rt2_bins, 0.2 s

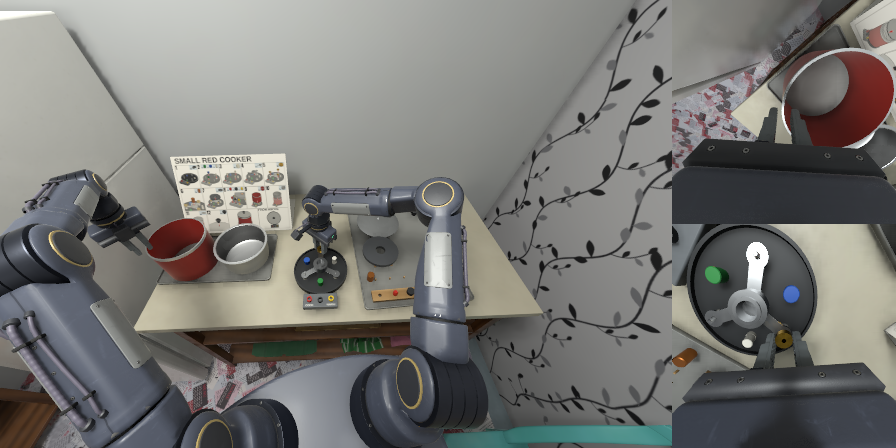R 526 -85 860, 0 0 -100, 81 59 0, 24. L 578 438 965, -1 0 -100, 55 -83 0, 18. Base. Head -14 47. Camera 51 -19 1504, 66 -17 -74, -25 -97 0

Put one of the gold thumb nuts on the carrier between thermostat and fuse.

0 128 128 125 128 128 128 255 128 128 128 128 128 128 212 128 128 128 128 128
